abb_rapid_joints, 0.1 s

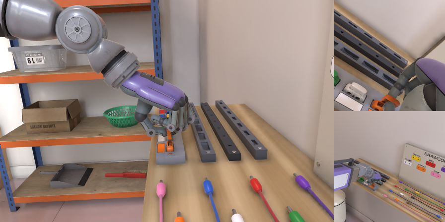R joints -16 71 42 -3 -31 11, 641 188 34, 5 8 -100, 99 16 6, 0, tips 17 38 103, 19 56 103, 7 34 77, -8 29 70, -17 31 62. Torso joints 697. Base. Camera 740 -242 212, -22 94 -28, 98 21 -5
MoveAbsJ [-16.4,71.0,42.2,-3.2,-30.6,10.8], vmax, fine, tool0;
g_MoveTo 0.0;
Set_thumb [17.5,38.0,103.4];
Set_index [19.3,56.4,103.1];
Set_middle [6.5,33.5,76.8];
Set_ring [-8.2,29.3,70.0];
Set_little [-17.2,30.9,62.2];
Set_torso [696.5];
Set_base [0.0,0.0,0.0];

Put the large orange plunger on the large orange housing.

MoveAbsJ [-16.4,71.5,46.3,-2.9,-32.8,10.5], vmax, fine, tool0;
Set_thumb [17.9,39.8,102.2];
Set_index [19.7,54.7,102.3];
Set_middle [6.4,33.5,77.1];
Set_ring [-8.4,29.3,68.8];
Set_little [-16.5,31.1,63.0];
Set_base [0.1,0.0,0.0];
